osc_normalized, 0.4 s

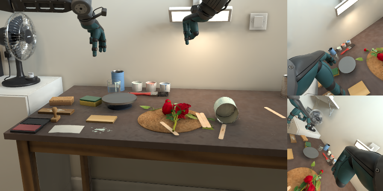R 475 -363 336, 20 13 -97, 80 55 24, 0, tips 21 44 80, 18 47 124, 6 43 75, -10 40 66. L 451 -3 301, 1 -1 -100, -100 1 -1, 87, tips 15 4 125, 24 -97 125, 7 -98 125, -10 -40 66. Base. Camera -791 -404 502, 94 17 -29, 17 -99 -2

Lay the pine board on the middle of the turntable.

[0.290, 0.423, 0.192, 0.120, -0.115, 0.400, 1.00, 0.000, 0.000, 0.000, 0.000, 0.000, 0.000, 0.000, 0.000, 0.000, 0.000, 0.000, 0.000, -0.018, 0.104, 0.144, -0.001, -0.001, -0.007, -0.82, 0.000, 0.000, 0.000, 0.000, 0.000, 0.000, 0.000, 0.000, 0.000, 0.000, 0.000, 0.000, 0.000, 0.000, 0.000]
